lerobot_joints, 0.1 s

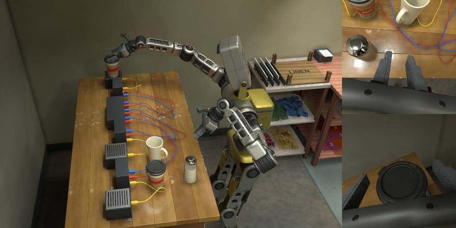R joints 118 42 -110 43 -90 44 16, 715 -474 1311, 86 -19 -47, -22 -98 -1, 110. L joints 151 77 -97 122 -71 98 39, 344 297 1301, 56 -9 -82, -17 -99 0, 25. Torso joints 473. Base. Camera 645 1544 2411, -11 -78 -61, -99 14 0
{"right_j1.pos": 118.2, "right_j2.pos": 42.1, "right_j3.pos": -110.3, "right_j4.pos": 42.5, "right_j5.pos": -89.5, "right_j6.pos": 43.9, "right_j7.pos": 15.9, "right_grip.pos": 100, "left_j1.pos": 150.8, "left_j2.pos": 76.9, "left_j3.pos": -97.3, "left_j4.pos": 122.4, "left_j5.pos": -71.3, "left_j6.pos": 98.2, "left_j7.pos": 39.2, "left_grip.pos": 23, "t1.pos": 473.1, "forward.pos": 0.0, "left.pos": 0.0, "turn_left.pos": 0.0}

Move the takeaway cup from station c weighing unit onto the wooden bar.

{"right_j1.pos": 114.3, "right_j2.pos": 39.8, "right_j3.pos": -109.1, "right_j4.pos": 37.6, "right_j5.pos": -87.9, "right_j6.pos": 41.8, "right_j7.pos": 13.1, "right_grip.pos": 100, "left_j1.pos": 150.9, "left_j2.pos": 76.9, "left_j3.pos": -97.3, "left_j4.pos": 122.5, "left_j5.pos": -71.3, "left_j6.pos": 98.2, "left_j7.pos": 39.3, "left_grip.pos": 23, "t1.pos": 473.1, "forward.pos": -0.2, "left.pos": 0.0, "turn_left.pos": 0.0}
